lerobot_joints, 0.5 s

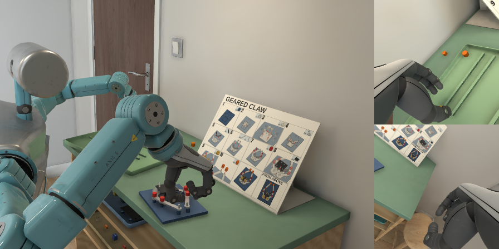R joints 139 83 -81 114 94 -90 23, 490 -392 208, 0 0 -100, 99 15 0, 8, tips 18 30 107, 18 63 108, 6 43 74. L joints 126 81 -93 111 71 -75 47, 567 431 91, 0 -1 -100, -96 -26 0, 35, tips 15 -21 124, 24 -71 125, 6 -72 126. Torso joints 110. Base. Camera 272 -1008 574, 30 90 -30, 95 -30 5
{"right_j1.pos": 139.1, "right_j2.pos": 83.4, "right_j3.pos": -80.7, "right_j4.pos": 113.5, "right_j5.pos": 94.5, "right_j6.pos": -89.7, "right_j7.pos": 23.4, "right_grip.pos": 8, "right_thumb_x.pos": 17.7, "right_thumb_y.pos": 30.4, "right_thumb_z.pos": 106.6, "right_index_x.pos": 17.7, "right_index_y.pos": 63.3, "right_index_z.pos": 108.0, "right_middle_x.pos": 6.4, "right_middle_y.pos": 43.2, "right_middle_z.pos": 73.7, "left_j1.pos": 125.8, "left_j2.pos": 80.5, "left_j3.pos": -92.6, "left_j4.pos": 110.5, "left_j5.pos": 70.9, "left_j6.pos": -75.5, "left_j7.pos": 46.9, "left_grip.pos": 37, "left_thumb_x.pos": 14.8, "left_thumb_y.pos": -21.4, "left_thumb_z.pos": 124.4, "left_index_x.pos": 23.5, "left_index_y.pos": -71.4, "left_index_z.pos": 125.4, "left_middle_x.pos": 6.4, "left_middle_y.pos": -72.0, "left_middle_z.pos": 125.7, "t1.pos": 110.4, "forward.pos": 0.0, "left.pos": 0.0, "turn_left.pos": 0.0}

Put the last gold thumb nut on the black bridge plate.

{"right_j1.pos": 139.1, "right_j2.pos": 83.4, "right_j3.pos": -80.7, "right_j4.pos": 113.5, "right_j5.pos": 94.5, "right_j6.pos": -89.7, "right_j7.pos": 23.4, "right_grip.pos": 8, "right_thumb_x.pos": 17.7, "right_thumb_y.pos": 29.7, "right_thumb_z.pos": 106.7, "right_index_x.pos": 17.7, "right_index_y.pos": 63.2, "right_index_z.pos": 107.9, "right_middle_x.pos": 6.4, "right_middle_y.pos": 43.3, "right_middle_z.pos": 73.9, "left_j1.pos": 122.6, "left_j2.pos": 81.3, "left_j3.pos": -93.2, "left_j4.pos": 106.6, "left_j5.pos": 63.0, "left_j6.pos": -79.5, "left_j7.pos": 59.4, "left_grip.pos": 36, "left_thumb_x.pos": 14.6, "left_thumb_y.pos": -21.3, "left_thumb_z.pos": 124.3, "left_index_x.pos": 23.5, "left_index_y.pos": -71.5, "left_index_z.pos": 125.4, "left_middle_x.pos": 6.4, "left_middle_y.pos": -72.1, "left_middle_z.pos": 125.6, "t1.pos": 110.4, "forward.pos": 0.0, "left.pos": 0.1, "turn_left.pos": 0.0}
